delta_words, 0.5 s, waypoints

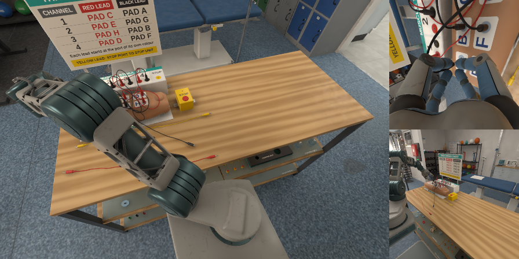R -459 550 519, -18 79 58, -51 43 -75, 14, tips 0 -18 157, 17 0 155, 0 15 156, -19 0 157. Base. Head -18 56. Camera 1525, 0 83 56, 100 0 0

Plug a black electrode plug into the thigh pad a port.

R right 2 down 24 near 2 tipaway 1 tipright 1 close 2t500501499i500500500m500500500r502500499 B500500500 E501500
